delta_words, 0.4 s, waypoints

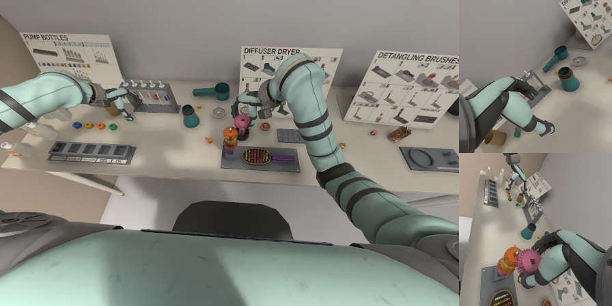R 37 374 310, -15 98 -14, -65 1 76, 48, tips 12 7 104, 18 67 105, 3 67 105. L -348 427 400, 19 98 -3, -17 1 -98, 61, tips 13 -3 105, 18 -76 105, 3 -76 105. Base. Camera 629, 0 89 46, 100 0 0

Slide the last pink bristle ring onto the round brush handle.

R left 38 down 8 near 5 ccw 6 close 15t501522497i499487498m500490498 L right 1t500500500i500500500m500500500 B500500501
